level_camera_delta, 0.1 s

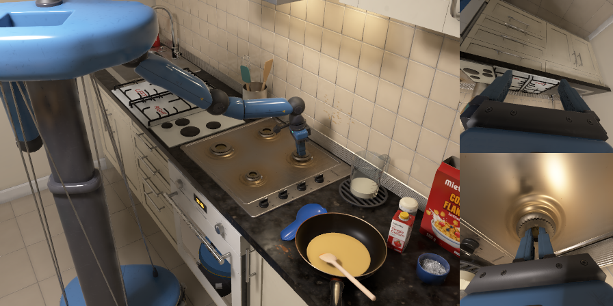R 281 1026 1574, 17 98 4, -21 0 98, 14. L -798 868 1808, 40 79 46, -71 -5 70, 94. Base. Camera 1066, -1 55 84, 100 2 0

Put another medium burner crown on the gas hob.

R500504500500500500508 L500500500 B500500500
